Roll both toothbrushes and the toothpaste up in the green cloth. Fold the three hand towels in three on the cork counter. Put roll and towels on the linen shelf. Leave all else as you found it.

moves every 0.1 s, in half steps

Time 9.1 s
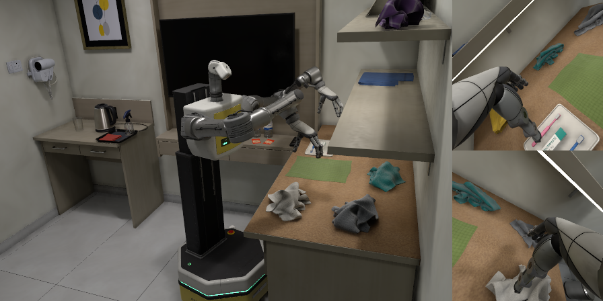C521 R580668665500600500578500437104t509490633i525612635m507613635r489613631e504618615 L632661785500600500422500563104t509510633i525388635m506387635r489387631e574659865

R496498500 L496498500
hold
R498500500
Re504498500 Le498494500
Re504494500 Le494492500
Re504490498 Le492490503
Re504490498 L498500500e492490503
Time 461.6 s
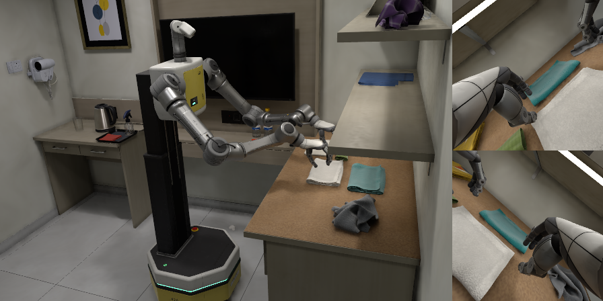C521 R598689681530595496595470489040t514523634i525579636m506579635r489579631e476656653 L625689735527594480426534558038t514477634i525422635m507422636r488421631e528667816

R440454480502480506500 L467452484498520502500
R445460482500482506500 L469458486498518500500
R453464485500484504500 L473464488500516500500
R465474491500488504500 L479474492500512500500
R475482494500492504500 L487480493498508502500
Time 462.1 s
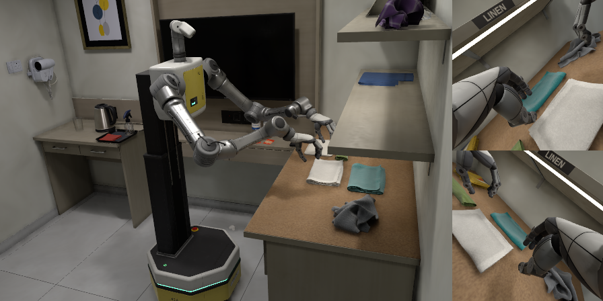C521 R585680677526596500596474502040t514523634i525579636m506579635r489579631e468649638 L618680731524594476435534568038t514477634i525422635m507422636r488421631e531664822

R488490497500496502500 L494492496500504502500
L498496500500502500500
hold
hold
hold
hold
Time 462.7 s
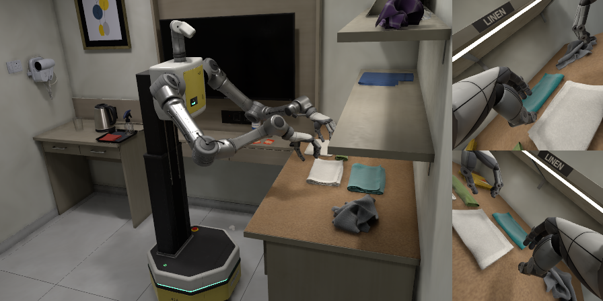C521 R584679676526597501597474504040t514523634i525579636m506579635r489579631e467648637 L617679731523594475436534569038t514477634i525422635m507422636r488421631e532663822

B501498500
B506491500
B513481500
B520470501
B525461501
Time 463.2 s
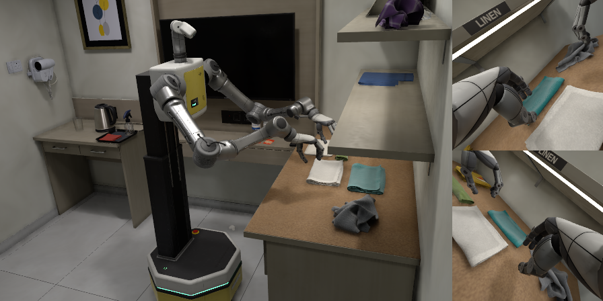C521 R585678669526597500597474504040t514523634i525579636m506579635r489579631e469648629 L619679724523594475436534569038t514477634i525422635m507422636r488421631e533663814

B530453500
B534448500
B537444500
B538443501
B538443500
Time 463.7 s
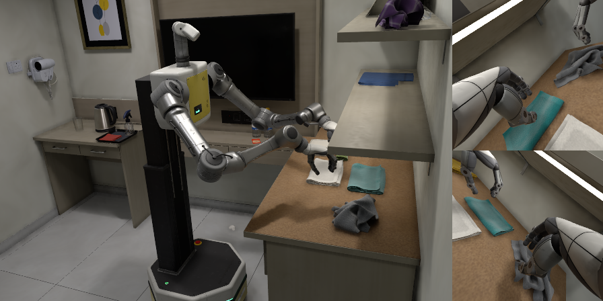C521 R592679637525597501597474504040t514523634i525579636m506579635r489579631e475648597 L625679692523594475436534569038t514477634i525422635m507422636r488421631e539663783

B536445500
B533449500
B529456501
B524464500
B518473500
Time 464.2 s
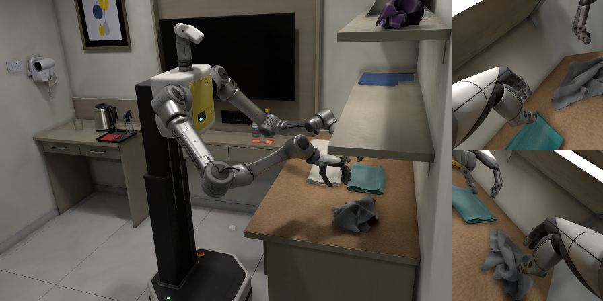C521 R598679606525597501597474504040t514523634i525579636m506579635r489579631e481648569 L631679661523594476436533569038t514477634i525422635m507422636r488421631e545663755

B511483500
hold
hold
L496496506
hold
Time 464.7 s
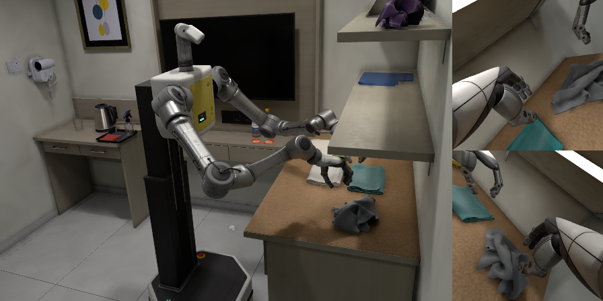C521 R598678604526597501597474505040t514523634i525579636m506579635r489579631e482648564 L632679659523594475436534569038t514477634i525422635m507422636r488421631e546663750

hold
hold
hold
hold
hold
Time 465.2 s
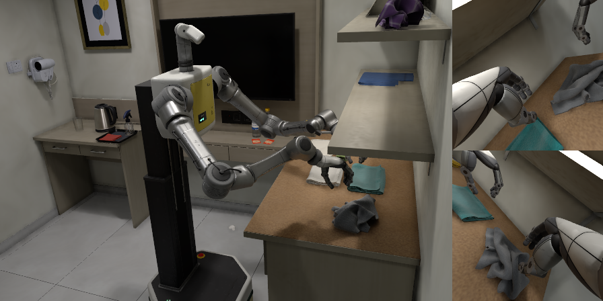C521 R599679604526597501597474504040t514523634i525579636m506579635r489579631e482648564 L632679658523594476436534569038t514477634i525422635m507422636r488421631e546663750

hold
hold
R498504500 L498504500
R498516500e504518502 L498516500e502516496
R498534502e504536502 L498534500e504534496
R498548502e504548504 L498548500e502546496
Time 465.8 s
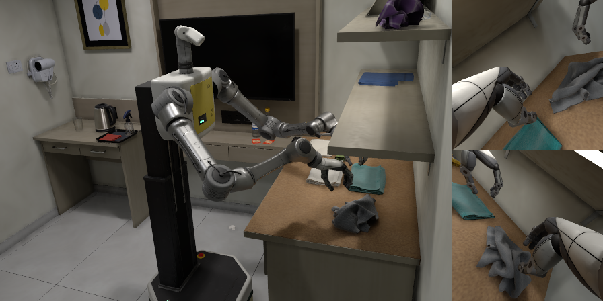C521 R598683604525597501597475504040t514523634i525579636m506579635r489579631e482652564 L632683658523594476436534569038t514477634i525422635m507422636r488421631e546667750

R500552500e502548504 L498552500e500546496
R498548500e502546504 L498548500e500544496
R496542500e502544502 L498542502e502542496
R496534500e504540500 L498534502e504540496
R498524500e506532498 L498522500e508534497
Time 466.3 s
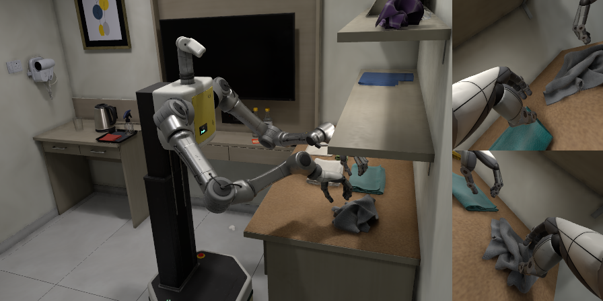C521 R598695604525597501597475504040t514523634i525579636m506579635r489579631e482664564 L632695658523594476436533569038t514477634i525422635m507422636r488421631e545679749

L498506500
L498498500
hold
hold
hold
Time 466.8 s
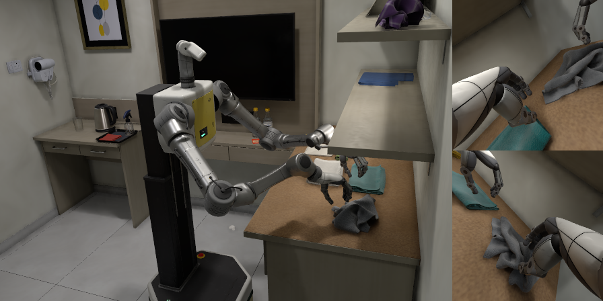C521 R599696604526597501597474504040t514523634i525579636m506579635r489579631e482666564 L632696658523594475436534569038t514477634i525422635m507422636r488421631e546681750

R498500504500502502500t500499500i500501500m500501500r500501500 L500500496502502502500t500499500i500501500m500501500r500501500
R499500508500506502500 L499502492502504502500
R501502514500512504500 L503502486504508504500
R501504520500516506500 L502504478506510506500
R504504526501520508500 L506504471511514507500
